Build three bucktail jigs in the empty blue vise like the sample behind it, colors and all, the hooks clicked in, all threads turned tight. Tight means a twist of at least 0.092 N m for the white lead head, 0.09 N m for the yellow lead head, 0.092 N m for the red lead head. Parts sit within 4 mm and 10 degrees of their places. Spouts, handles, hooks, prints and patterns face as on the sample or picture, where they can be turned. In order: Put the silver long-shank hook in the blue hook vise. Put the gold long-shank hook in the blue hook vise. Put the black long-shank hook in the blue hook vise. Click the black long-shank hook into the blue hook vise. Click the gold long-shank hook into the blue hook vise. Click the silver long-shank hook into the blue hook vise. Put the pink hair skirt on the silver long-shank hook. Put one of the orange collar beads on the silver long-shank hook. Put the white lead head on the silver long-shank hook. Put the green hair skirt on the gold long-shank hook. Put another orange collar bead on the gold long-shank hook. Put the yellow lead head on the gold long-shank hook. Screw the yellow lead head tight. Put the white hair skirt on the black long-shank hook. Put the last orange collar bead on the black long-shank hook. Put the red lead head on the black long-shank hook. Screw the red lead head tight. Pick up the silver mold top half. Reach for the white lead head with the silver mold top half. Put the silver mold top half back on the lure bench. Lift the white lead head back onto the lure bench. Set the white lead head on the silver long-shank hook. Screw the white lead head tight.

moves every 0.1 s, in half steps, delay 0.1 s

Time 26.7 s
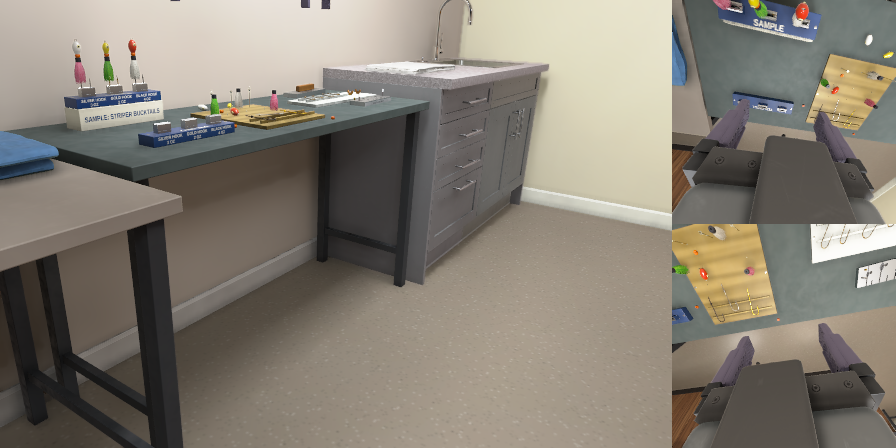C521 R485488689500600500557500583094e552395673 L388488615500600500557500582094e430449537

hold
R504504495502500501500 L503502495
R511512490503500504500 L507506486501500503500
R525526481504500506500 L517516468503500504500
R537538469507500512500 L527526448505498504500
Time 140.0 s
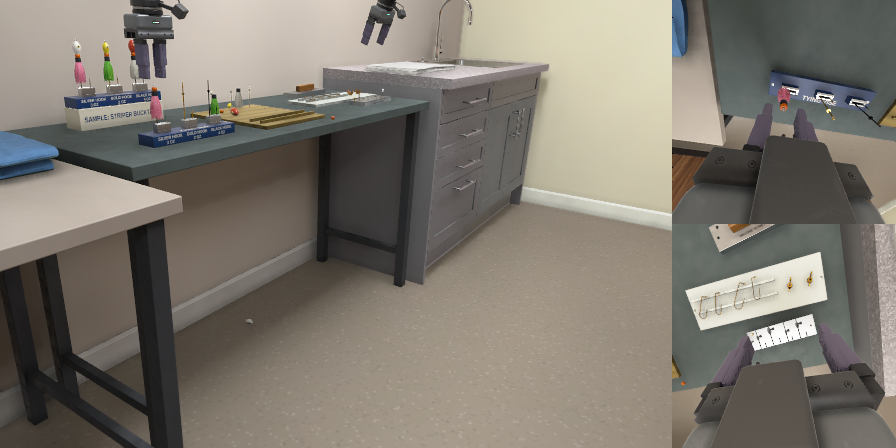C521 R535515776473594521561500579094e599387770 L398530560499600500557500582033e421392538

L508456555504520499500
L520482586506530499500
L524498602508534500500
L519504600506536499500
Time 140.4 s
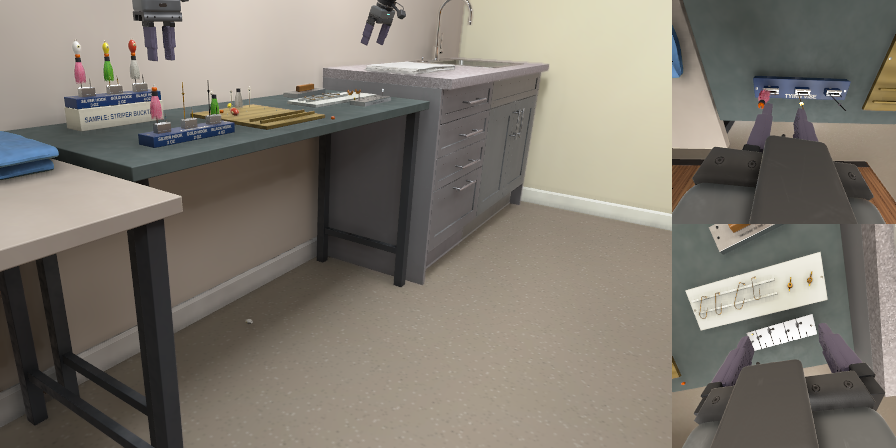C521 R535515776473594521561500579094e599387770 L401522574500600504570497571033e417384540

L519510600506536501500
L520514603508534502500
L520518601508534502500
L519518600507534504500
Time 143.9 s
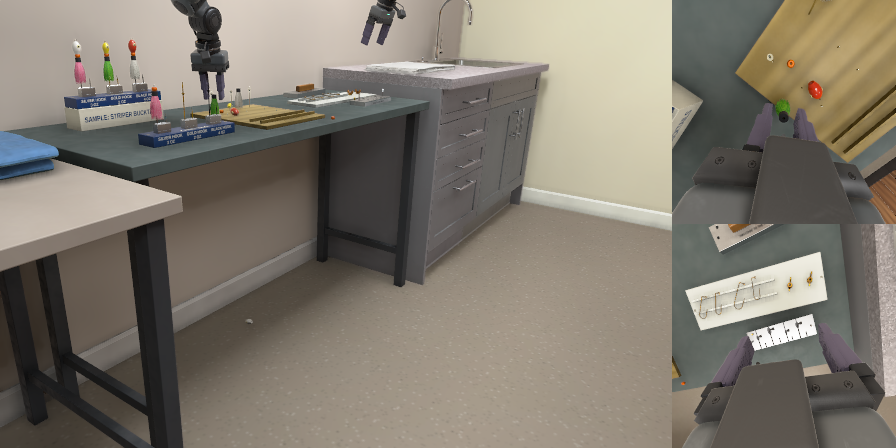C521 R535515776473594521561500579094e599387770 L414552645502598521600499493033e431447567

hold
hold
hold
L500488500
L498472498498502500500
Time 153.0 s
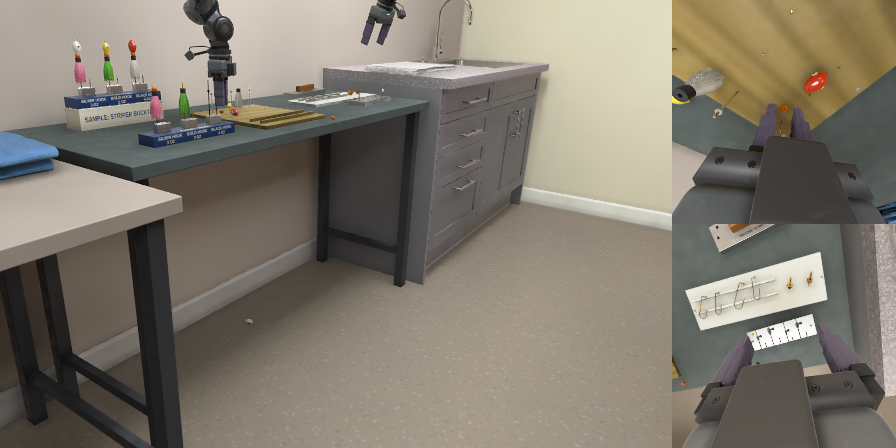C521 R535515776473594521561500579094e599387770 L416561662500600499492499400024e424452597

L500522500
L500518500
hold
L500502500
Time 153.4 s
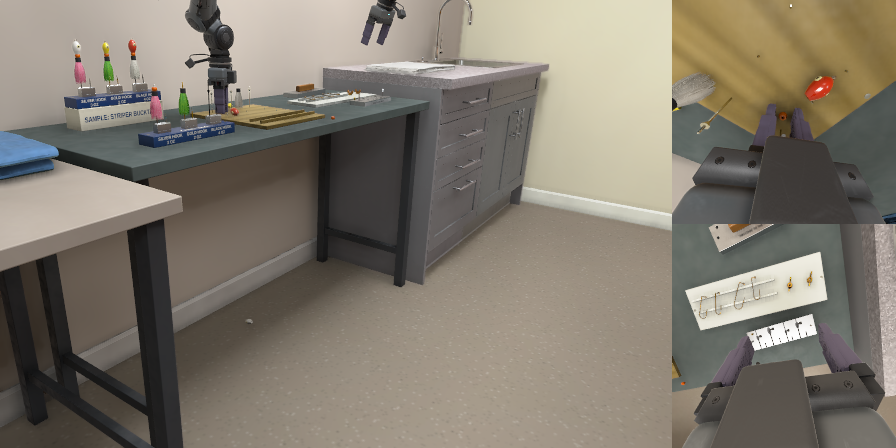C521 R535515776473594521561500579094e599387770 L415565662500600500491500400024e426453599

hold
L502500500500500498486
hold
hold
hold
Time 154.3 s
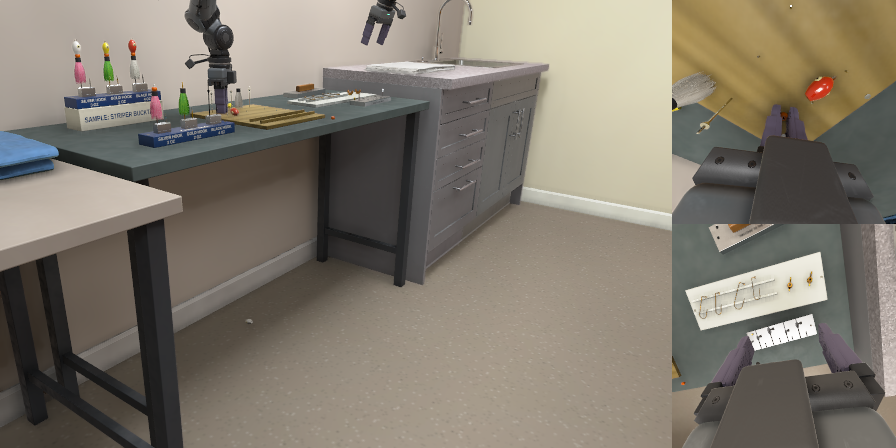C521 R535515776473594521561500579094e599387770 L416565662501600500491500400012e426453599

hold
L500488500
L499474496
L500462471
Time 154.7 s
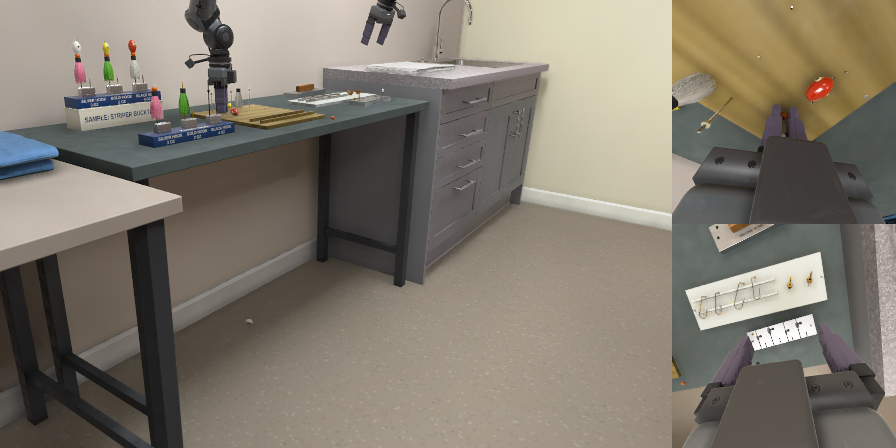C521 R535515776473594521561500579094e599387770 L416564662501600500492500400011e426453598

L504456444
L503456421
L500456410
L497456405500494500500
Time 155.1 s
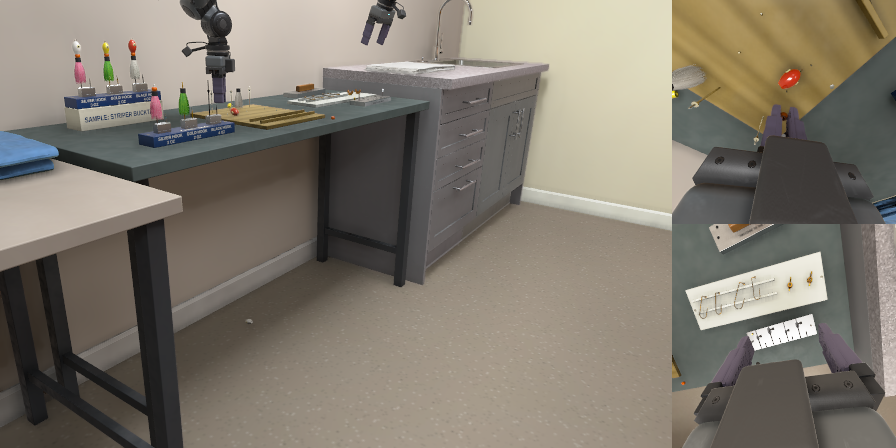C521 R535515776473594521561500579094e599387770 L416555651500600500492500400011e423449585

L495458403500486500500
L493460404500482500500
L491460404500478500500
L491460404500476500500
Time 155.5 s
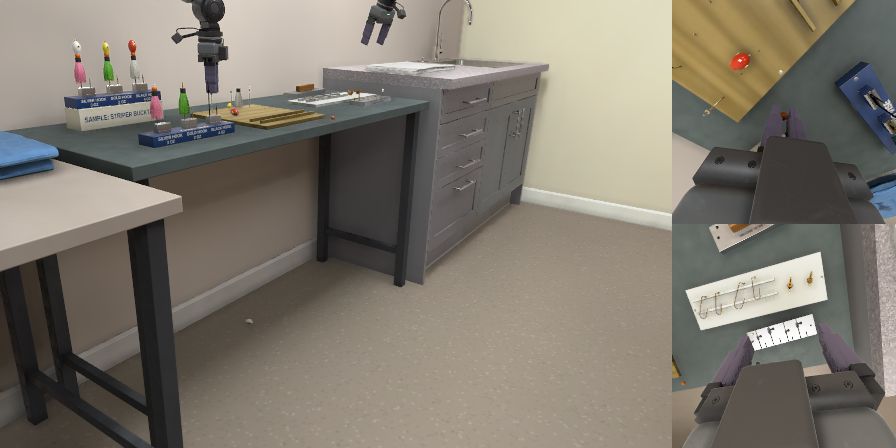C521 R535515776473594521561500579094e599387770 L415546630500600501501501400011e422438564

L491462402498478498500
L491464404500478498500
L489464403500476500500
L490466399500476500500
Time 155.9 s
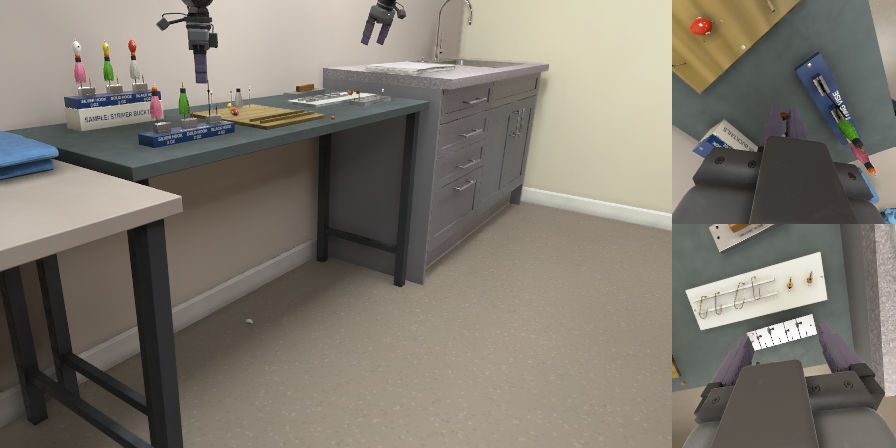C521 R535515776473594521561500579094e599387770 L413537609500600501519501402011e421421549

L489468403500478500500
L490470406500478500500
L493474412500480500500
L495484431500486500500
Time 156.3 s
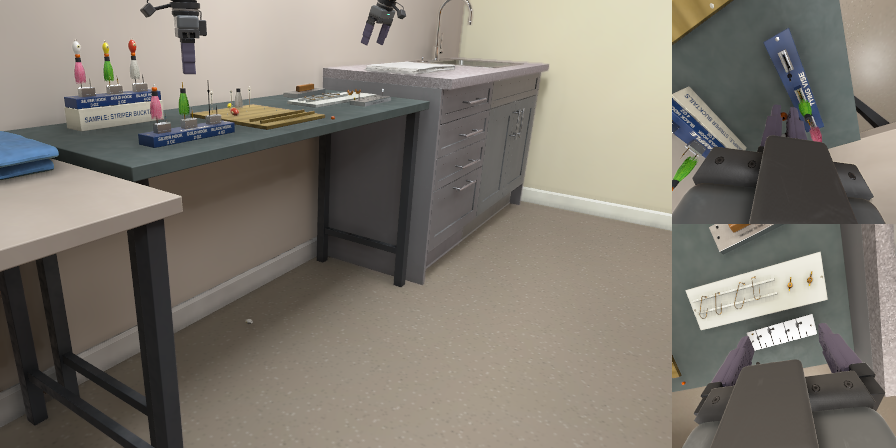C521 R535515776473594521561500579094e599387770 L411530587500600500536500407011e420401540

L497496456500492500500
L500508480
L499516494
hold
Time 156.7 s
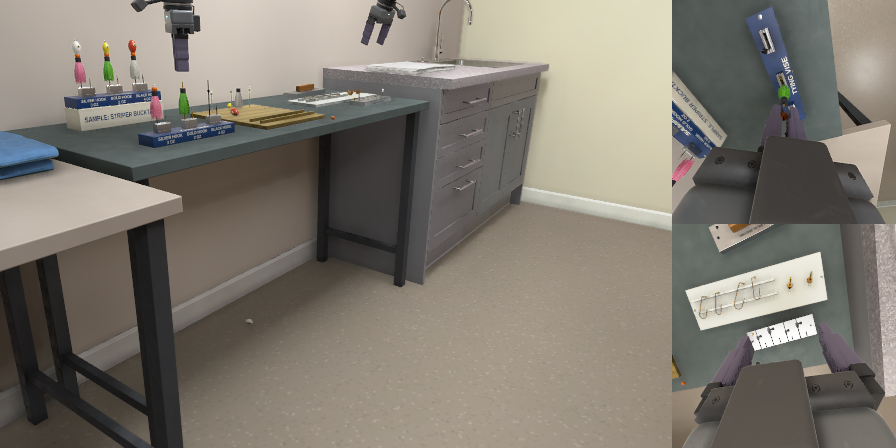C521 R535515776473594521561500579094e599387770 L410528576500600500543500410011e420393539

L500504502
hold
hold
hold
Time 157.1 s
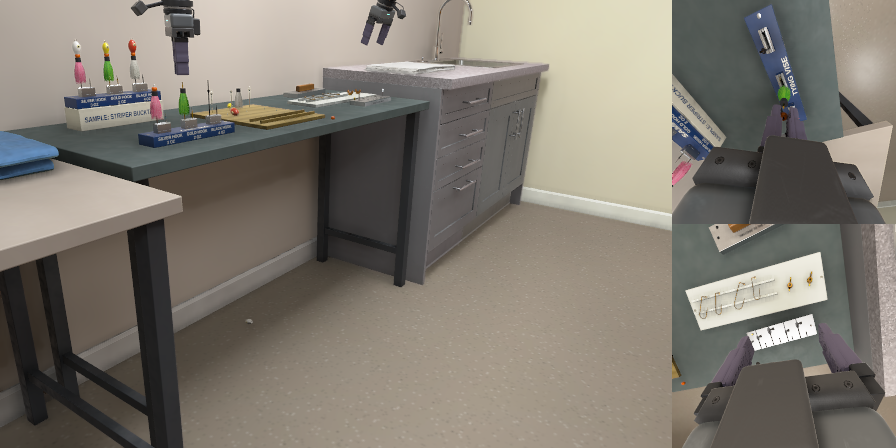C521 R535515776473594521561500579094e599387770 L410530577500600500543500409011e420395539

L500508500
L500514500500498498500
L500518502
L498518502
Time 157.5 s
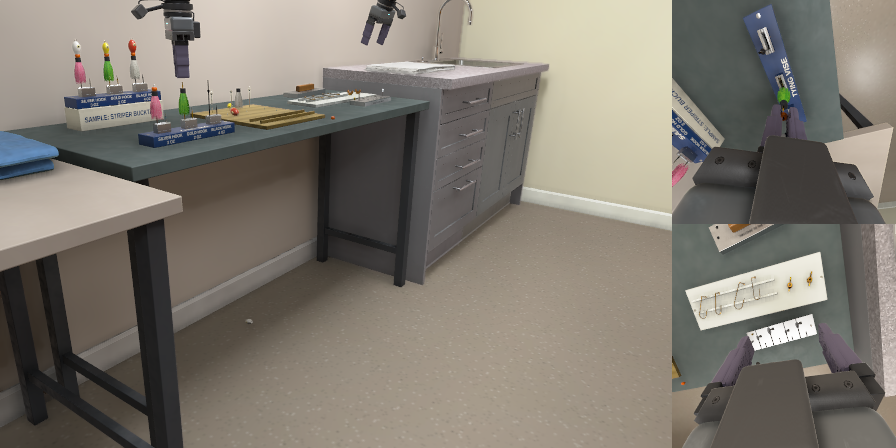C521 R535515776473594521561500579094e599387770 L410532577501600501543500410011e421397539

L500516500
L500510500
L500506500
hold
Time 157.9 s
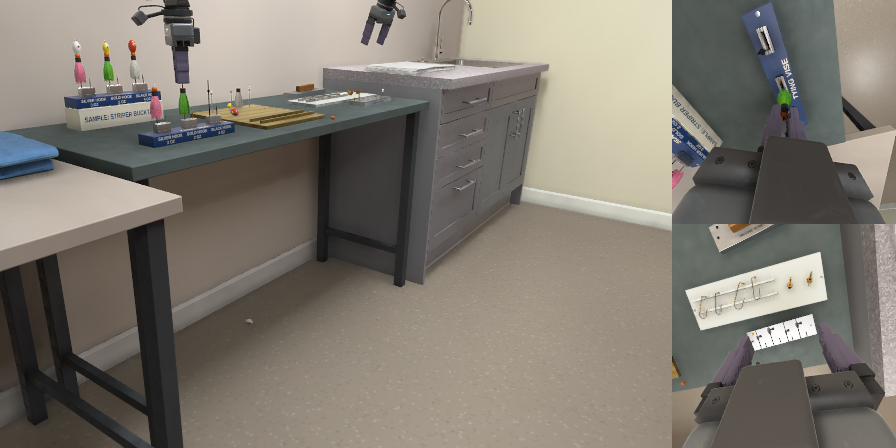C521 R535515776473594521561500579094e599387770 L410535577501600501543500410011e421400539

hold
hold
L500504500
L500508500
L500510500
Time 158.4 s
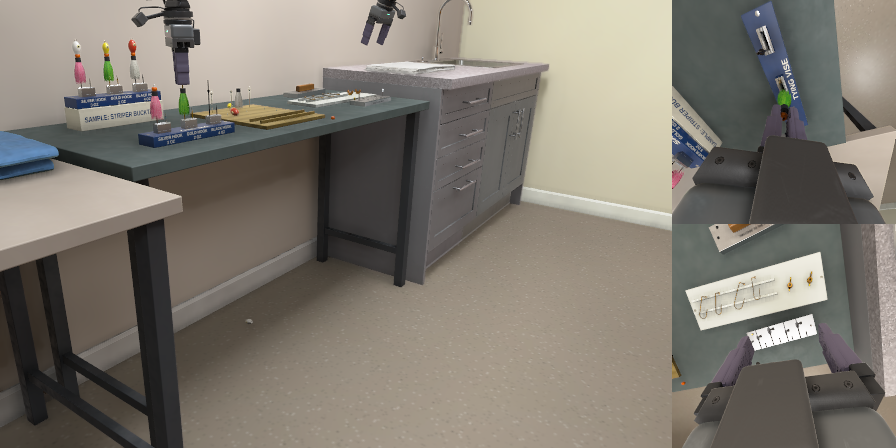C521 R535515776473594521561500579094e599387770 L410536577501600501543500410011e421401539

L500510500
hold
L500502500
hold
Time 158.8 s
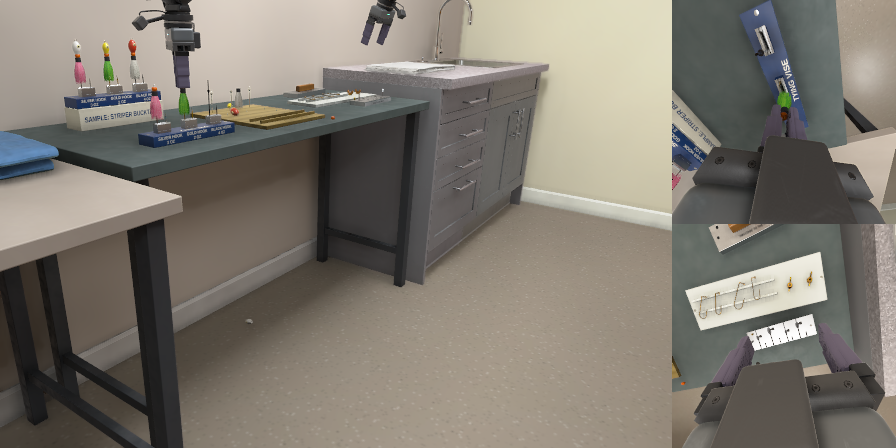C521 R535515776473594521561500579094e599387770 L410537577501600501543500410011e422403539

hold
L500500500500500500519
hold
hold
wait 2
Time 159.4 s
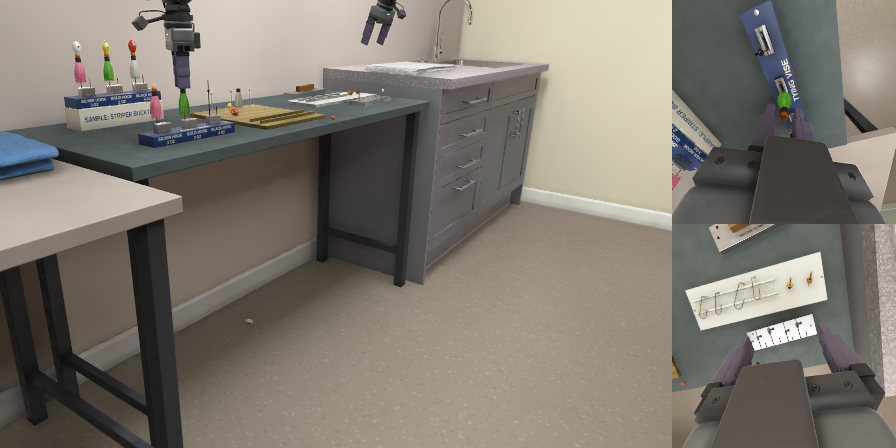C521 R535515776473594521561500579094e599387770 L410537577501600501543500410030e422403539

hold
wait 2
L500488500
L499474504
L500456518500492500500
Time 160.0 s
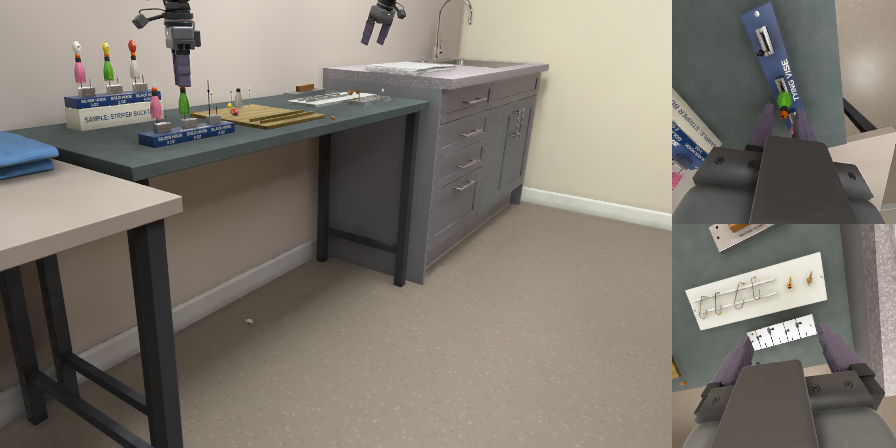C521 R535515776473594521561500579094e599387770 L410536577501600501543500410030e422402539

L501446541502484500500
L503458570504480499500
L504478593504476499500
L503492605502476498500
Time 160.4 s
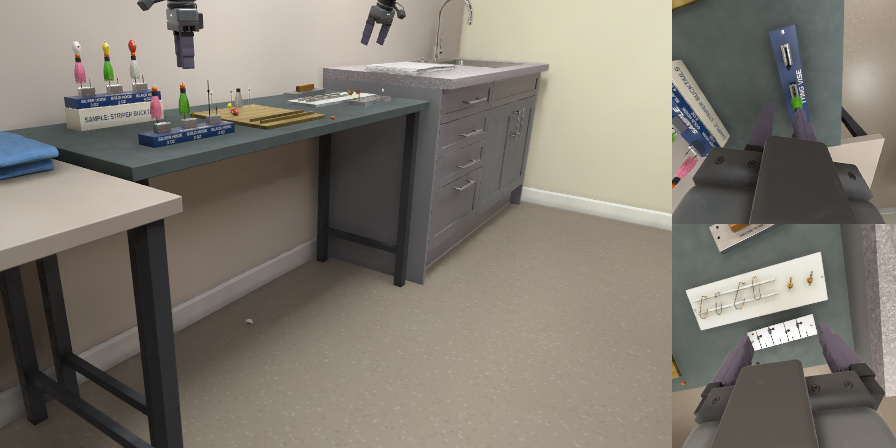C521 R535516776473594521561500579094e599387770 L410526588501600503554502416030e420397539

L503502605502476498500
L503508605504474499500
L504510603504474499500
L504514603502476498500
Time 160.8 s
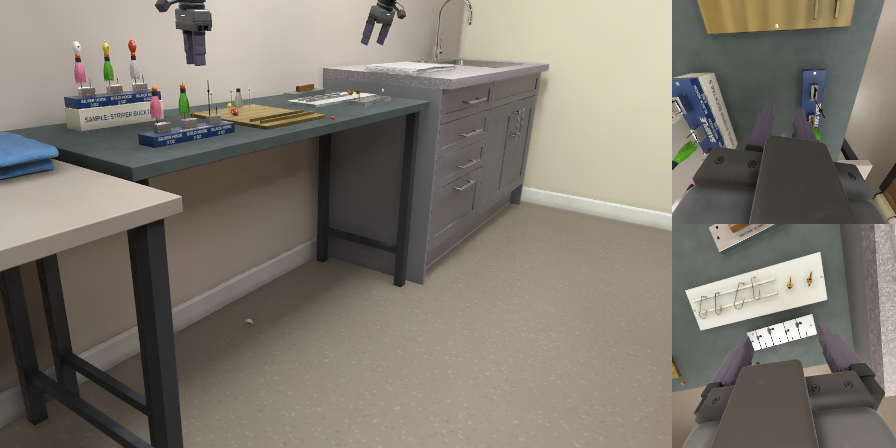C521 R535515776473594521561500579094e599387770 L411527612501600506569503428030e420413545

L503516605502476498500e496578563
L504518603504476499500
L502520601504476499500
L504522599502476498500
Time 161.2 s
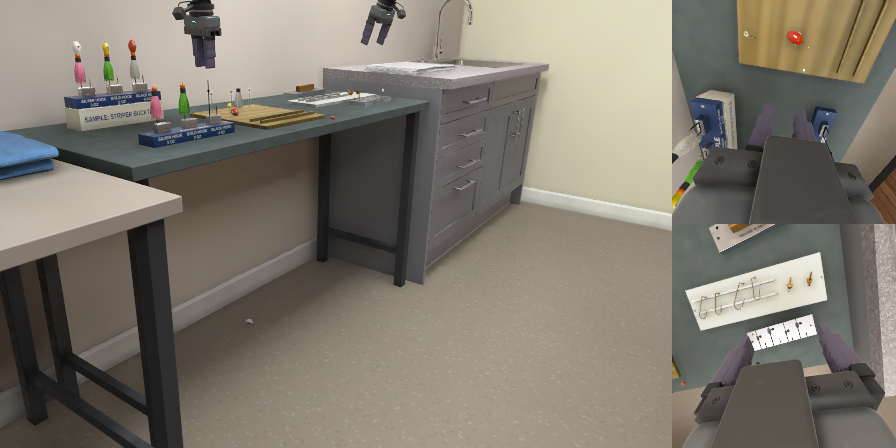C521 R535515776473594521561500579094e598387770 L412530634501600508582504442030e420430558

L504522603502474498500
L504522603504474499500
L504524599504476499500
L504526599504476499500
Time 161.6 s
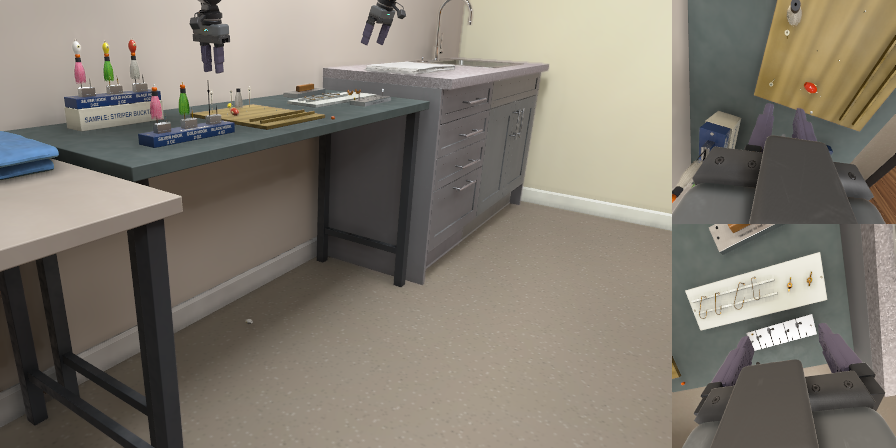C521 R535515776473594521561500579094e598387770 L413535657500599511591504459030e422444576

L504528601505476497500
L502530599503476497500
L502530599503476497500
L502532599505476497500
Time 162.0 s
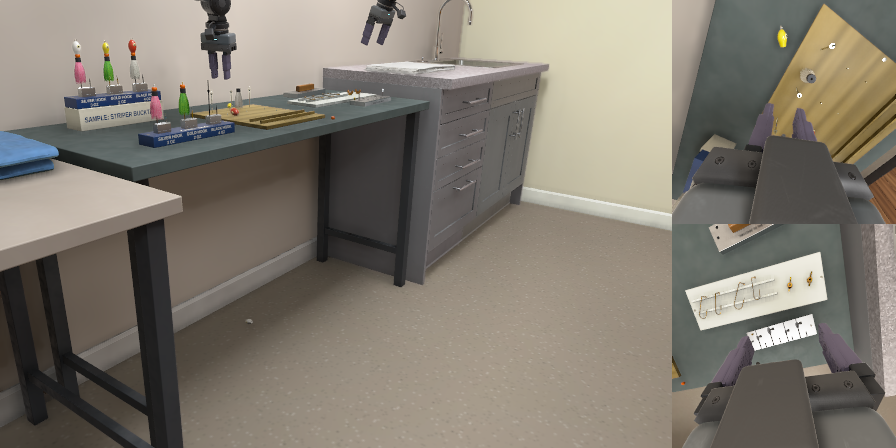C521 R535515776473594521561500579094e598387770 L413542679500599513597503477030e425452595

L503534595504476499500
L504534585504478499500
L502532572504480499500
L499526549502486498500
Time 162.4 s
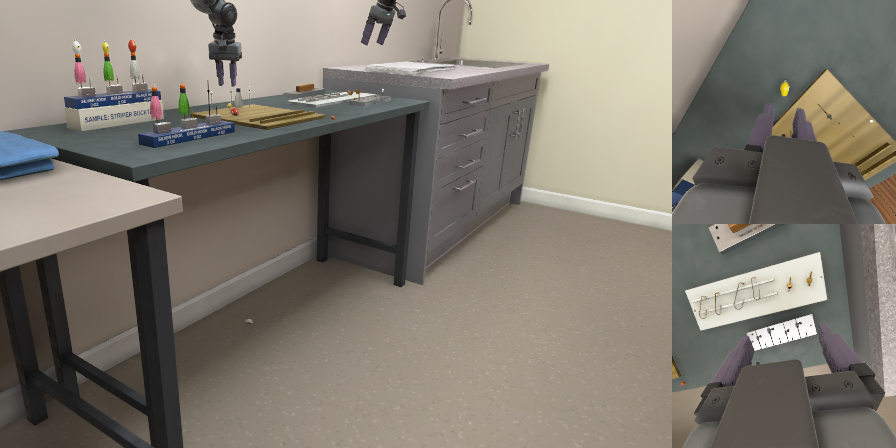C521 R535515776473594521561500579094e598387770 L414549699500599516600501494030e429454615

L499520531502490498500
L500518520502494500500
L501516515500496500500
L502508511
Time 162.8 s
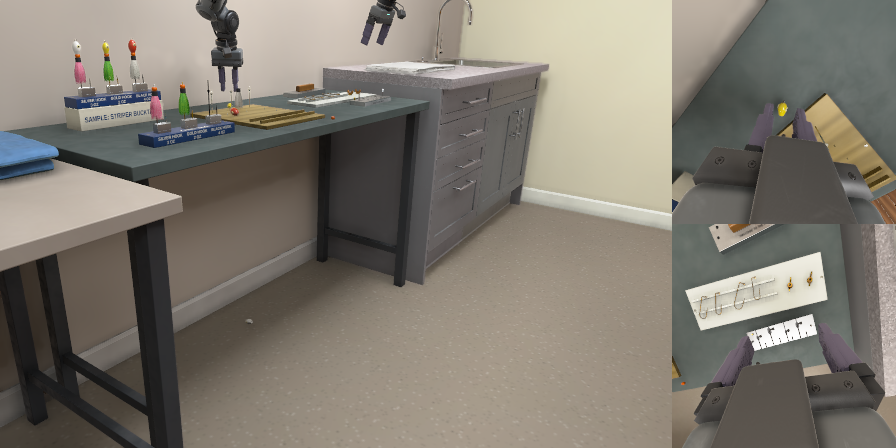C521 R535515776473594521561500579094e598387770 L414554706500599517600500501030e432454625

hold
hold
hold
hold
L499510496500498500500
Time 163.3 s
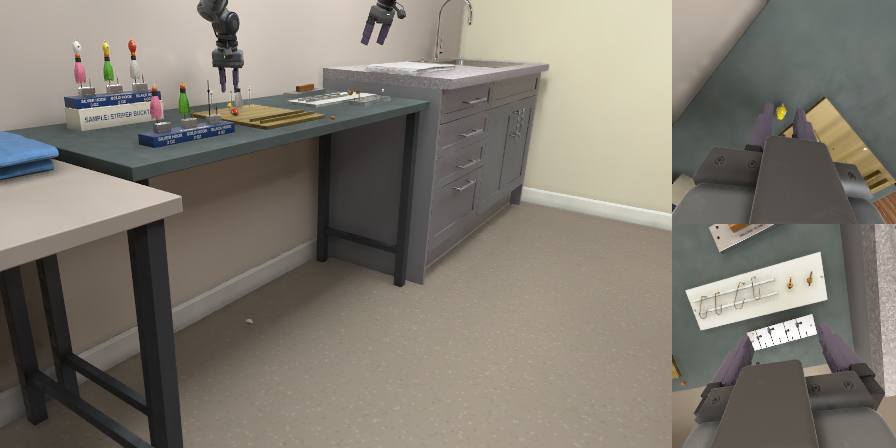C521 R535515776473594521561500579094e598387770 L414555707500599517600500502030e433454627

L499522494
L500534492
L498540491502498500500
L499538494
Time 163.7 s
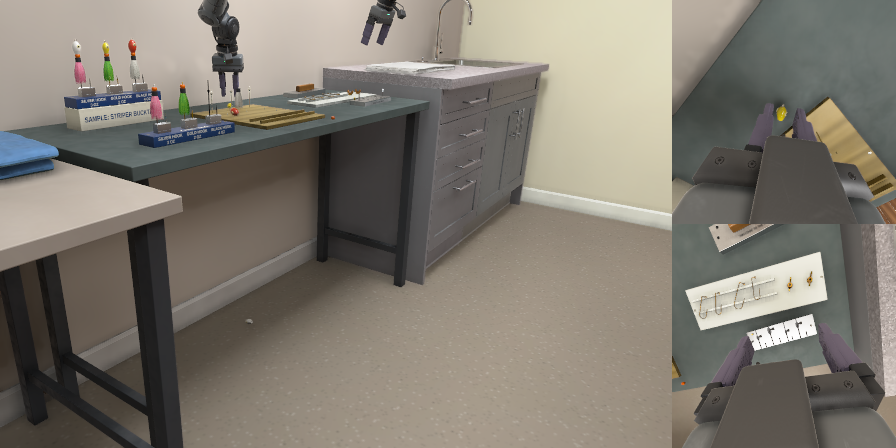C521 R535515776473594521561500579094e598387770 L414559706500599517600500503030e434454628

L501532496
L500524500
L500518502
L500510500
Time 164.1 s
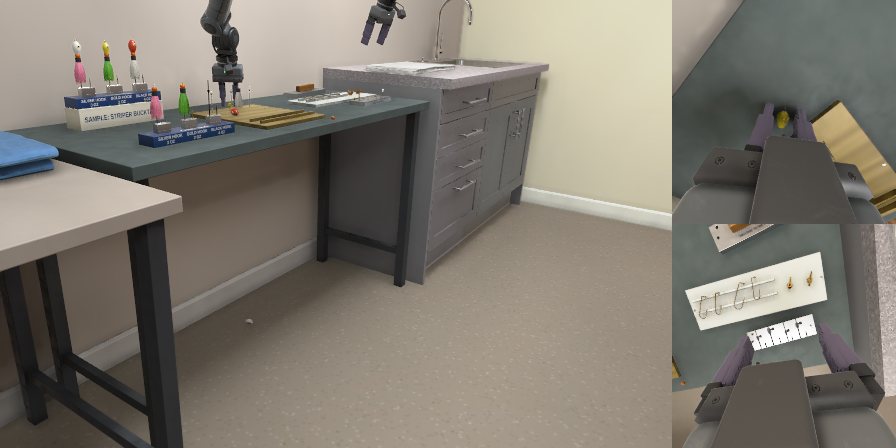C521 R535515776473594521561500579094e598387770 L414566705499598518600500504030e436453633

hold
hold
L500500500500500500470
hold
hold
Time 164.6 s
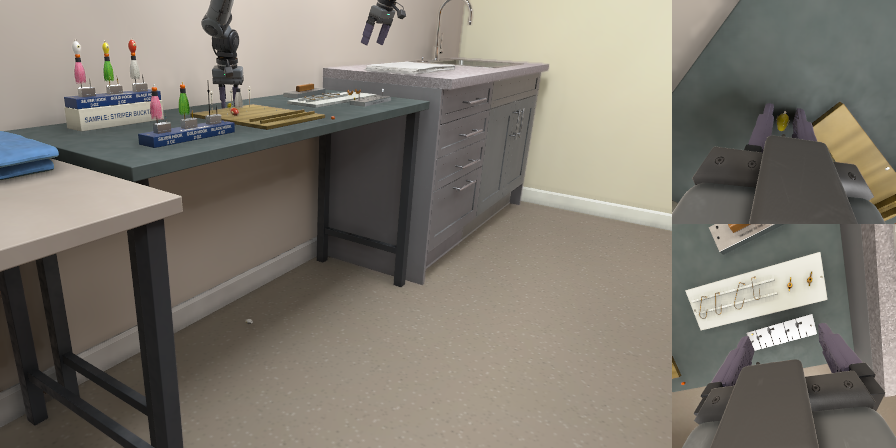C521 R535515776473594521561500579094e598387770 L414568705499598518600500504030e437453635

hold
hold
hold
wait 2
L500488500
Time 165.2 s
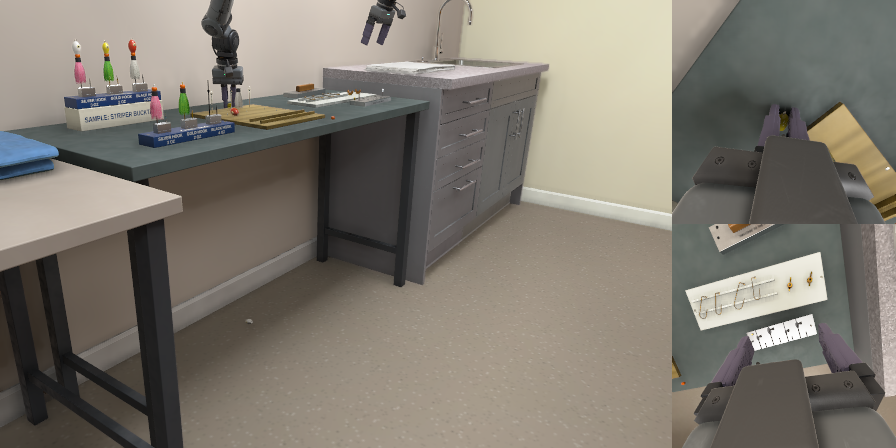C521 R535515776473594521561500579094e598387770 L414568705499598518600500504016e437453635

L500474498
L498456489505496503500
L496442481511494507500
L497438458515492507500
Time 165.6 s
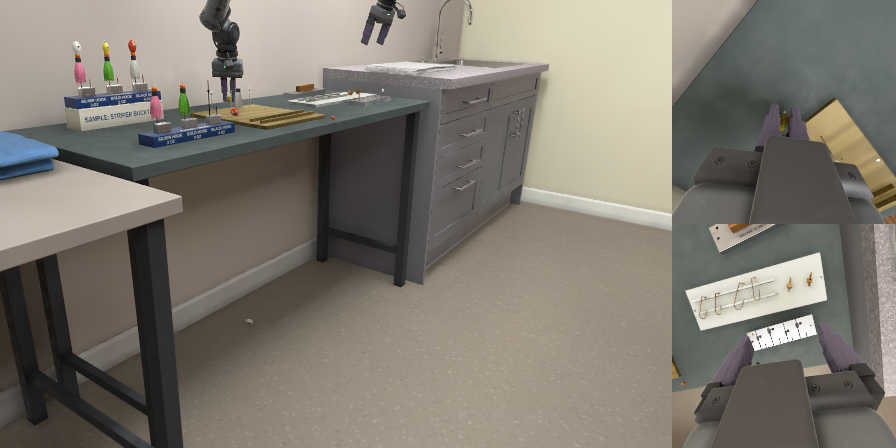C521 R535515776473594521561500579094e598387770 L414560704497598520600502506016e434455626

L496436438520490511500
L497440421524488513500e489494346
L496446415524488512500
L496452415524488512500
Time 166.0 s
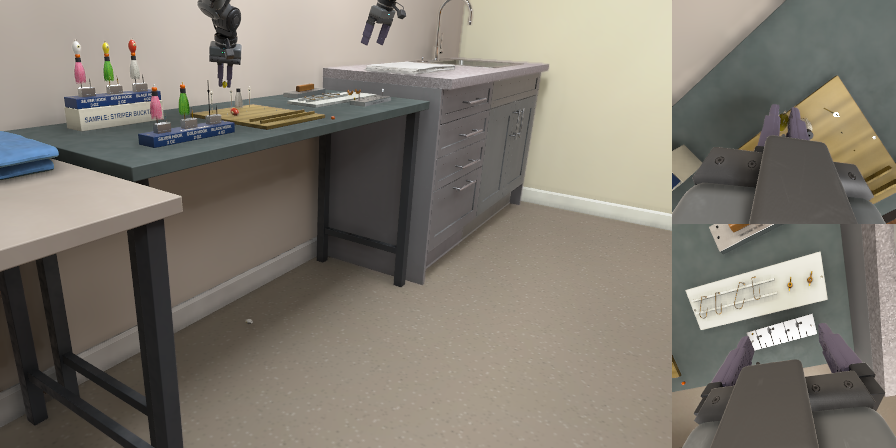C521 R535516776473594520561500579094e599387770 L413547689486593534599509514016e432456596

L497456413524488512500
L498458409526488512500
L494460406526488512500
L494464406526490512500
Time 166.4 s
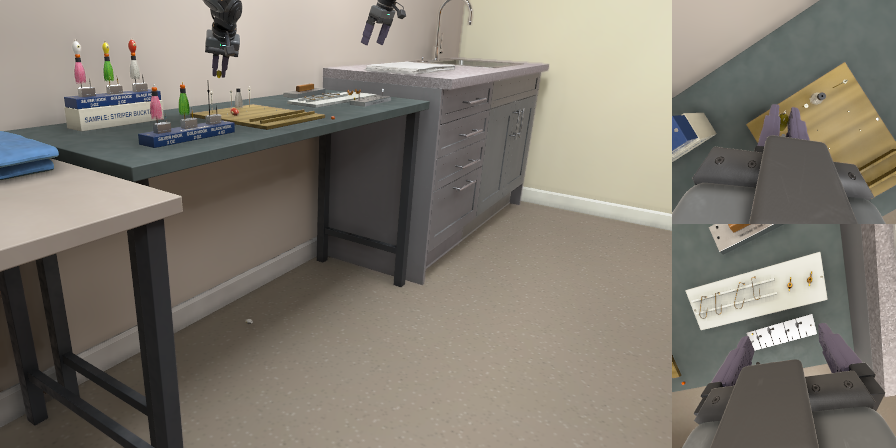C521 R535515776473594521561500579094e599387770 L412537670475584548596513525016e432448568

L494466406526490512500
L495466405526490512500
L493468404526490510500
L493470404526490510500
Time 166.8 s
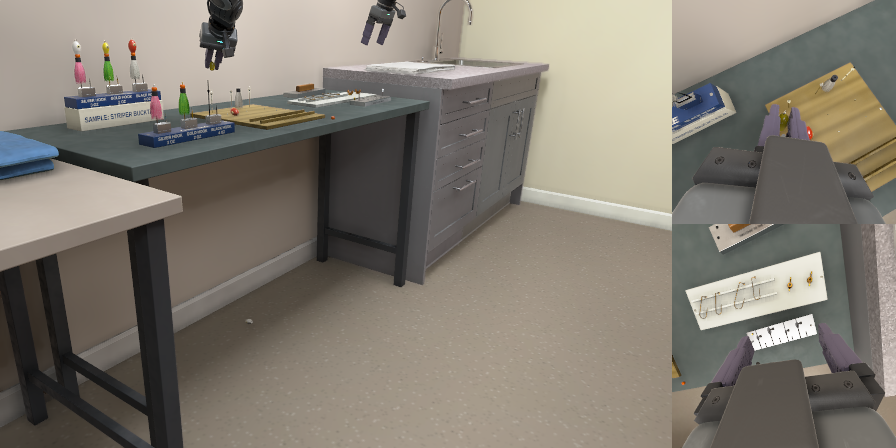C521 R535515776473594521561500579094e599387770 L411529649465571561592515535016e435434548

L495472403526490510500
L496474401526490510500e507456467
L494474400526490510500
L494476400528492510500
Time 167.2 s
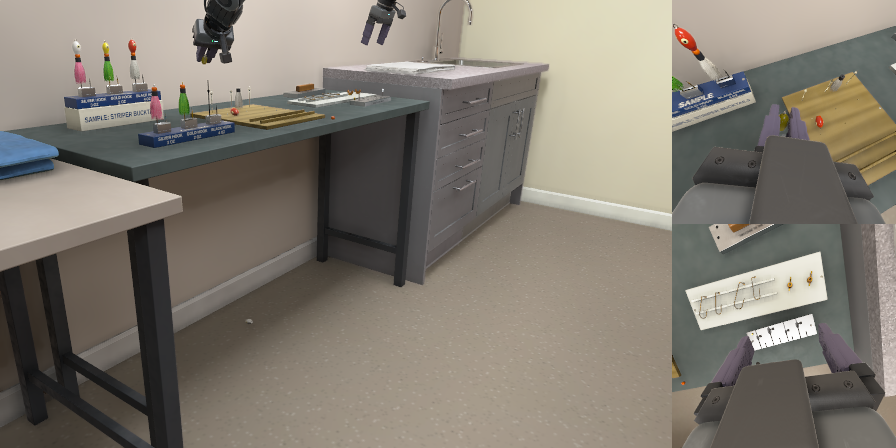C521 R535515776473594521561500579094e599387770 L410523628456556571588513545016e437422538

L496480399528492510500
L496482399526492510500
L496484399526492510500
L496490399528494510500
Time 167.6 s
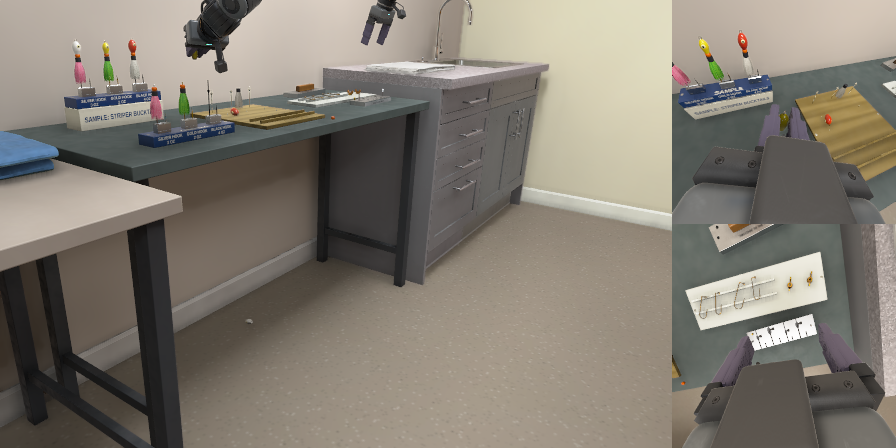C521 R535515776473594521561500579094e599387770 L409518606449537577585509552016e442419534

L498496399529494508500
L498508407527494508500
L498520418525494508500e602590537
L499530440519496506500e598592555
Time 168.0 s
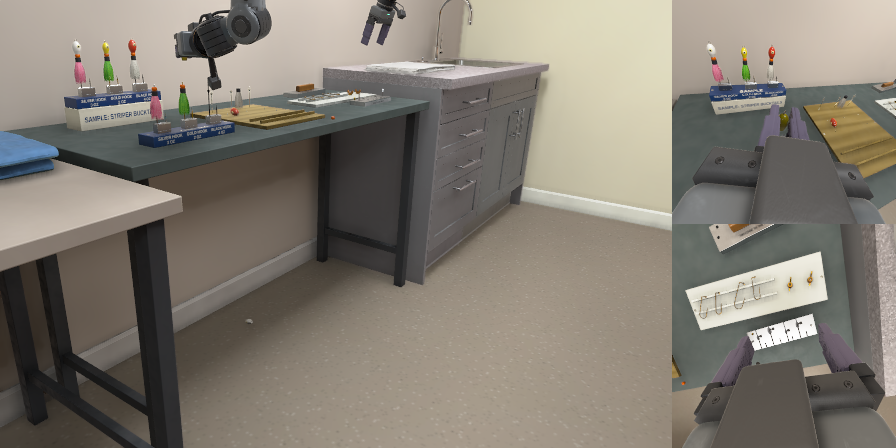C521 R535516775473594521561500579094e599387770 L409518585444517581583503556016e456429535

L502536464514496503500e570582565
L499532485e534560557
L498524498
L498514500
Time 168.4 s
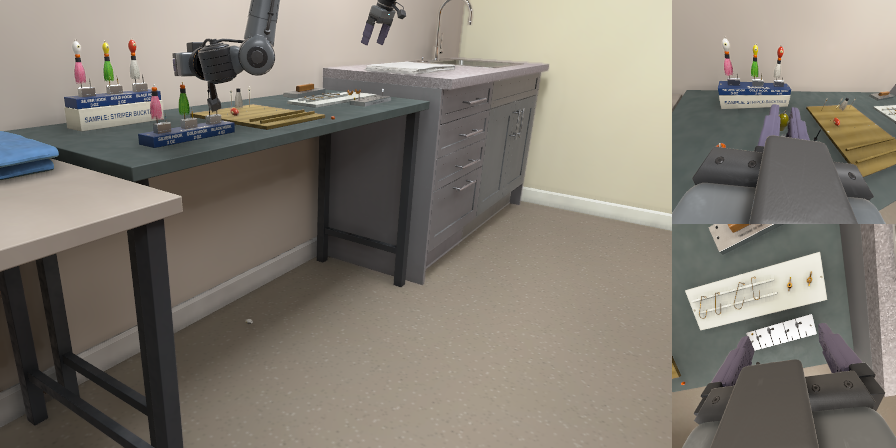C521 R535515776473594521561500579094e599387770 L409525578442509581582500558016e472446547

hold
hold
hold
hold
hold
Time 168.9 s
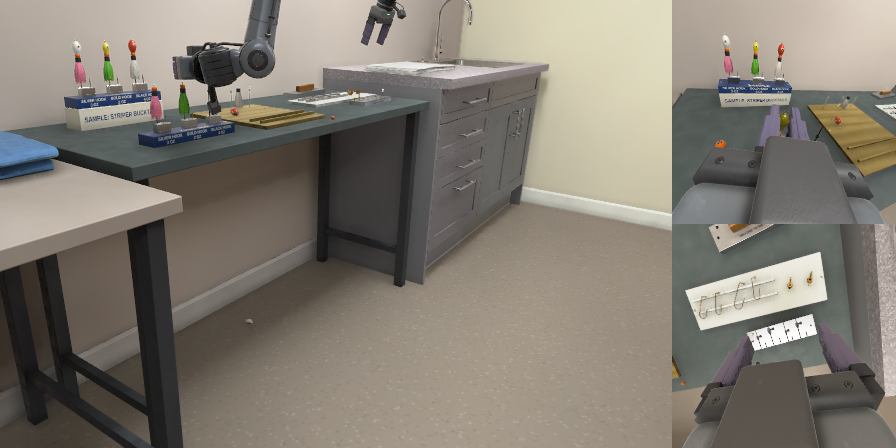C521 R535515776473594521561500579094e599387770 L409526578442509581582500558016e472448549

hold
L498508502502500502500
L498516502
L499518504
L500516500
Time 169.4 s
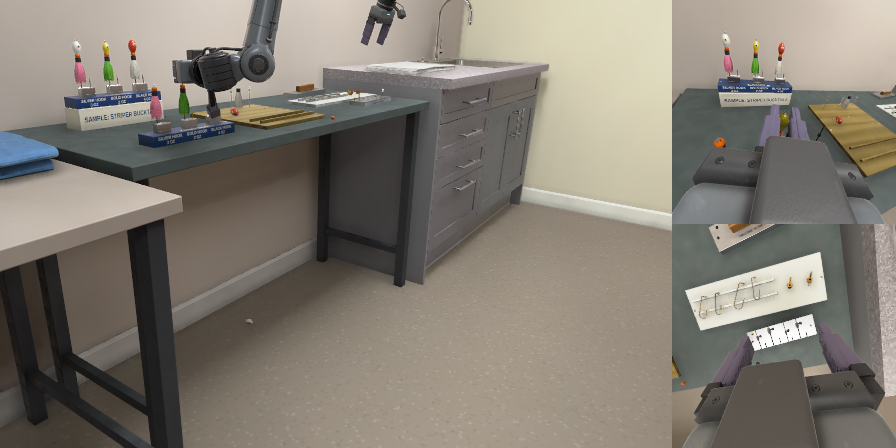C521 R535515776473594521561500579094e599387770 L409528578442508581582500558016e472451553

hold
hold
hold
L498500500502500500514
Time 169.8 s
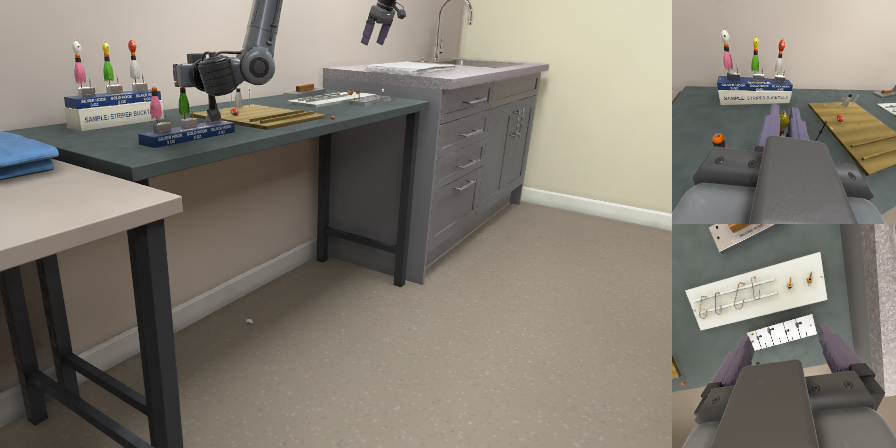C521 R535515776473594521561500579094e599387770 L409530578442508581582500558016e472453555

hold
hold
hold
hold
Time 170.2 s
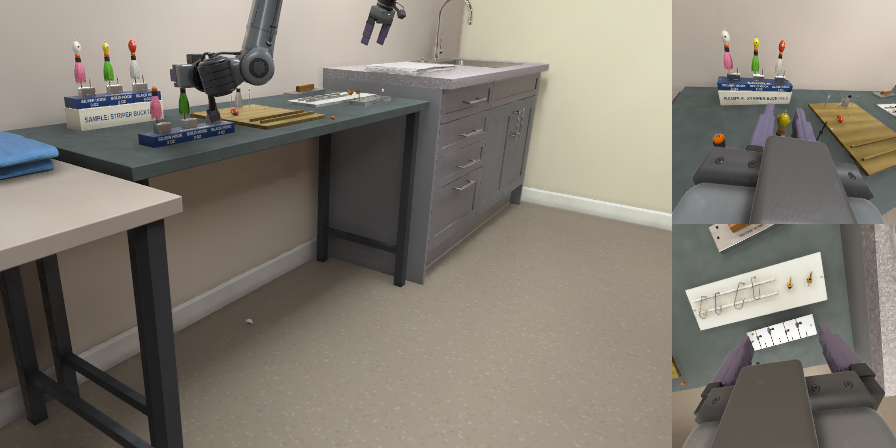C521 R535515776473594521561500579094e599387770 L408530578442507581582500558030e472453556

L502500500
L502500500498500500500
L500500500497500497500
L498500500493500494500
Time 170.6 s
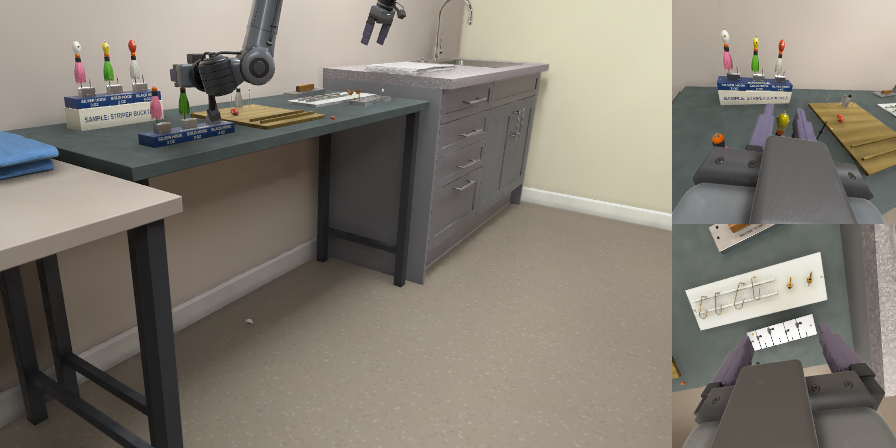C521 R535515776473594521561500579094e599387770 L409530578442508581582500558030e472453556

L496502501487500493500
L498502500484500488500
L500502500483500486500
L502502498481500485500
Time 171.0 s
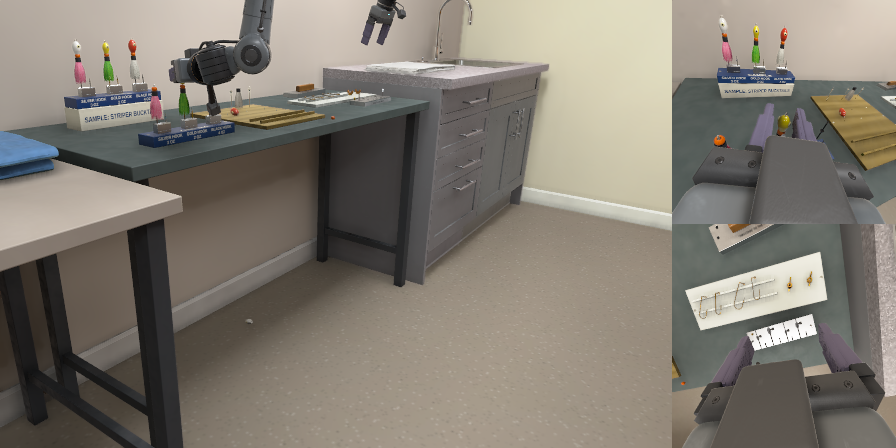C521 R535515776473594521561500579094e599387770 L408530579443520580582500558030e468445547

L502502498484500490500
L502502498491500494500
hold
L500500502498500500500
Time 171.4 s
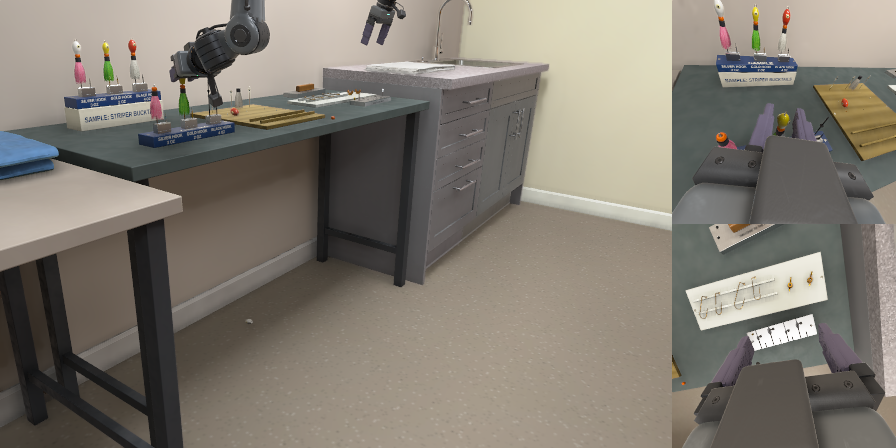C521 R535515776473594521561500579094e599387770 L409531578445532577581500558030e459434538

hold
hold
hold
L500500500498500498500
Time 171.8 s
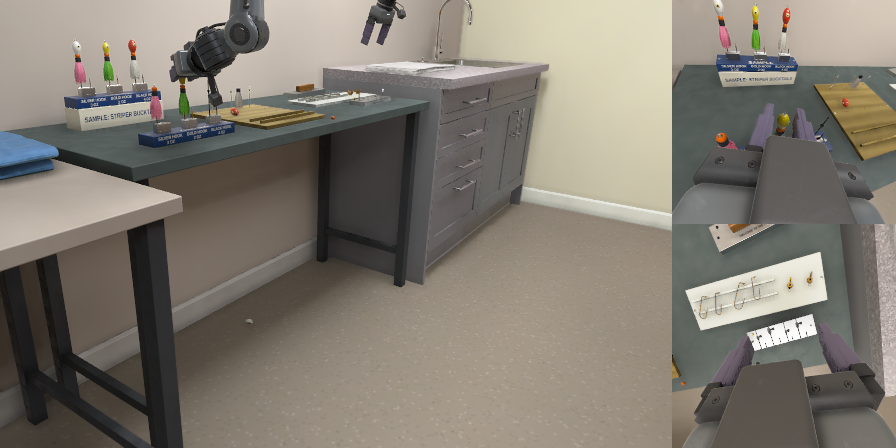C521 R535515776473594521561500579094e599387770 L409531578445532577581500558030e459434537

L498502500493500494500e473480492
L498502500486500491500
L496502499479500485500
L500504498473500482500
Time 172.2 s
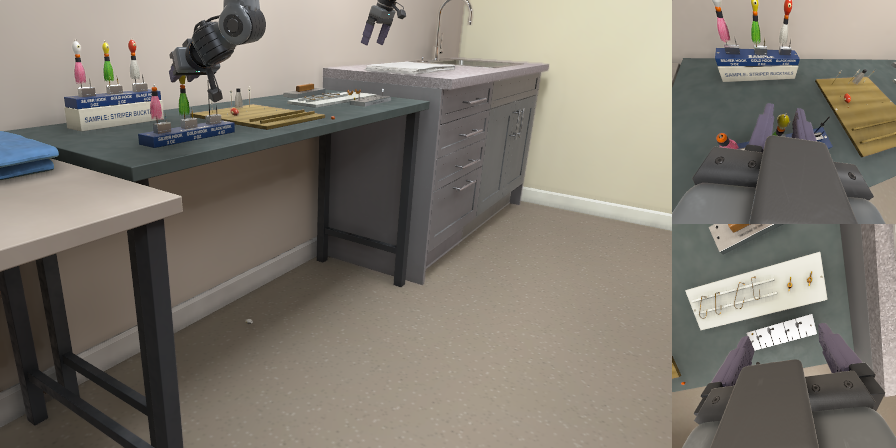C521 R535515776473594521561500579094e599387770 L408531579447541574581500558030e454429536

L500504500472500479500
L502504500472500479500
L500504500472500479500
L502504498472500479500
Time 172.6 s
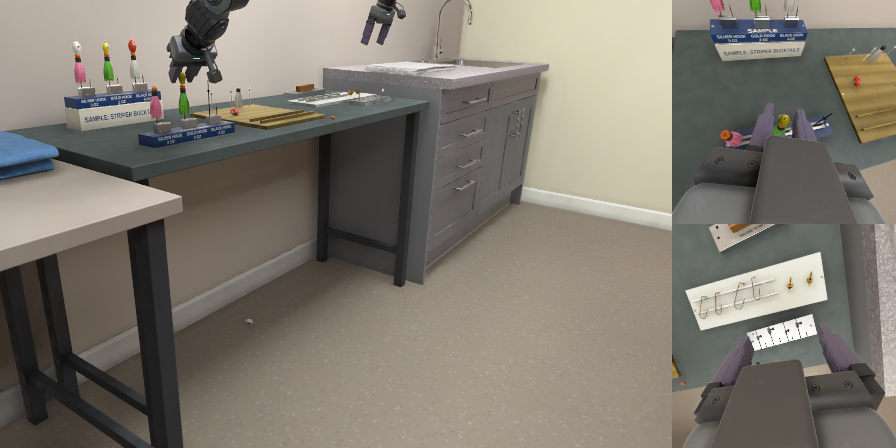C521 R535515776473594521561500579094e599387770 L408532578454563563581500558030e440415532

L502504498472500479500
L500504500470500479500
L500502500470500479500
L500502498472502477500
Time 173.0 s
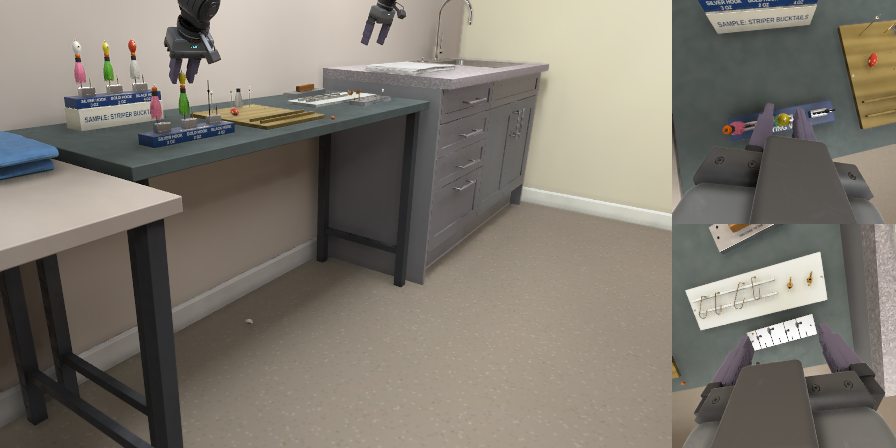C521 R535515776473594521561500579094e599387770 L409533578466582546581501559030e430403534

L502504498472500477500
L500502498472500479500
L502502498472500479500
L503502497470500479500
